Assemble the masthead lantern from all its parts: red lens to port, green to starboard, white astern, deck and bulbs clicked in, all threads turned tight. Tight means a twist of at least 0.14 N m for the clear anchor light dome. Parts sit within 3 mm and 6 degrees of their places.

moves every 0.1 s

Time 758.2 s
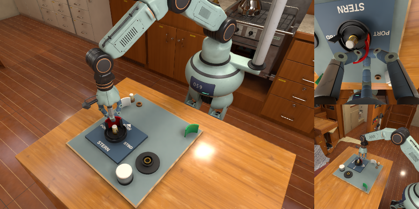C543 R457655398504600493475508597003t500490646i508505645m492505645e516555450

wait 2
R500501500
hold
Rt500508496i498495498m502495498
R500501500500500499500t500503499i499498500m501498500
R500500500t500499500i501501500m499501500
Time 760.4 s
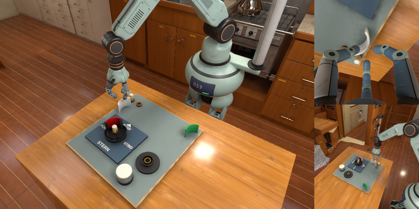C543 R460655434500600500427500568034t500475647i522512646m478513646e521538466

hold
R500508499t500505500i496498500m503498500
R499515499
R499518499t500505500i496498500m503498500
R499516499t500505500i496498500m504498500
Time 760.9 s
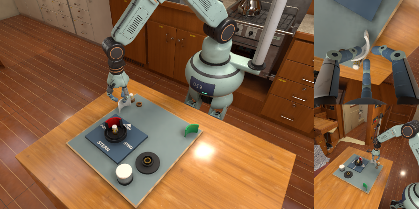C543 R460661434500600500427500568026t500480647i518510646m481511646e519541464

R500510500t500505500i496498500
Rt500505500i496498500m504498500
Rt500505500i496498500m504498500
Rt500505500i496498500m504498500
Rt500505500i496497500m504498500
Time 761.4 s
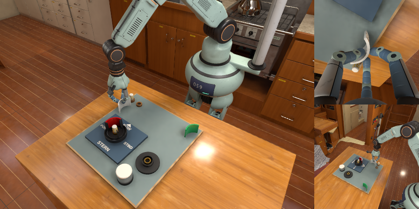C543 R460663434500600500427500568012t500488647i512507647m487508646e518542464

Rt500505500i496497500m504498500
Rt500505500i496497500m504498500
Rt500500499i499500500m504497500
Rt500503498i496498497m503497498
Rt500507496i492495495m506495496
